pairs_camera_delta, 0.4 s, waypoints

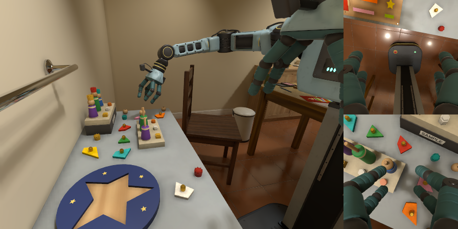R -118 -78 781, -41 91 5, -61 -32 73, 43, tips 19 -29 131, 19 30 132, -19 30 131, -19 -30 131. L 188 -25 248, -1 92 39, -39 -37 84, 112, tips 19 66 131, 19 -66 131, -19 -66 131, -19 66 131. Base. Camera 368, 2 -92 -39

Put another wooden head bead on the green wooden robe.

R: position x=+60 y=-12 z=+165 rotation rx=-0.1 ry=+13.2 rz=+5.5 grip=-1 thumb thumb_x=+0 thumb_y=+0 thumb_z=+0 index index_x=+0 index_y=+0 index_z=+0 middle middle_x=+0 middle_y=+1 middle_z=+0 ring ring_x=+0 ring_y=+1 ring_z=+0 | L: position x=+0 y=+0 z=+0 rotation rx=-0.1 ry=+0.0 rz=+0.0 | base forward=+0 left=+0 turn_left=+0.0
